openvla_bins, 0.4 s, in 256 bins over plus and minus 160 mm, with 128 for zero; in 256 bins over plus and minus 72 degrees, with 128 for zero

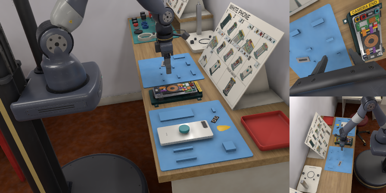R 99 -128 1157, 13 84 53, 3 53 -85, 71. Base. Camera 593, -12 -84 -53

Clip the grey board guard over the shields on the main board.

123 84 200 129 134 132 165 128 128 128
